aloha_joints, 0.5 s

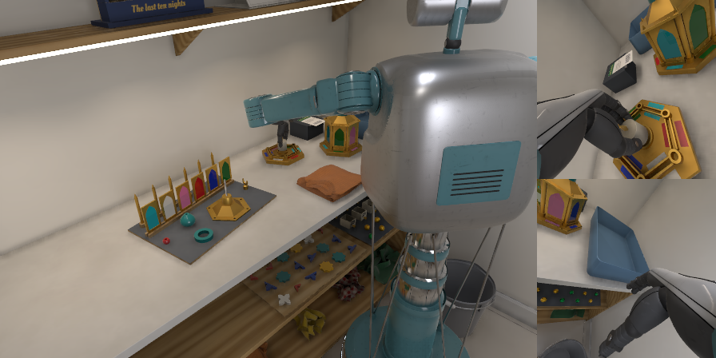R joints 10 25 -5 139 18 -102 23, 399 -253 142, 0 0 -100, 100 0 0, 96, tips 15 -12 123, 21 106 124, 4 106 125. L joints 67 55 -75 71 82 -40 -10, 587 375 69, -1 2 -100, -93 38 1, 31, tips 16 -22 124, 21 -69 125, 4 -68 125. Torso joints 348. Base. Camera -878 512 733, 87 -4 -50, -8 -100 -6
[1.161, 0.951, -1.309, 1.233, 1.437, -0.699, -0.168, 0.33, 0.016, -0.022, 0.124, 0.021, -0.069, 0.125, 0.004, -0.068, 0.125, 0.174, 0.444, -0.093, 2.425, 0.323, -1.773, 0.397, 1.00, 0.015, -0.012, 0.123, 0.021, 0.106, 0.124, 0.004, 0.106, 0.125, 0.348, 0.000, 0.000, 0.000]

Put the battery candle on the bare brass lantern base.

[1.137, 0.933, -1.307, 1.203, 1.443, -0.675, -0.190, 0.17, 0.017, -0.034, 0.122, 0.021, -0.061, 0.124, 0.004, -0.066, 0.124, 0.174, 0.444, -0.093, 2.425, 0.323, -1.773, 0.397, 1.00, 0.015, -0.012, 0.123, 0.021, 0.106, 0.124, 0.004, 0.106, 0.125, 0.348, 0.000, 0.000, 0.000]
